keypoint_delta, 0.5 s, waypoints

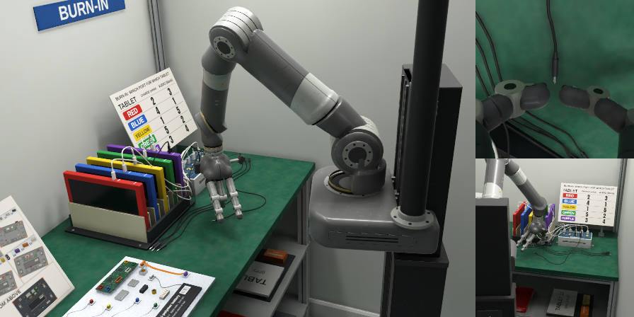R -112 793 1399, -1 100 -5, 35 -4 -93, 8, tips 0 -17 158, 30 123 159, 0 14 160, -30 125 157. Base. Camera 854, -2 41 91, 100 6 0

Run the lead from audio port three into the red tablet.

R510556502501500500503500500t500500501i500503497m500501500r500500500 B500500500
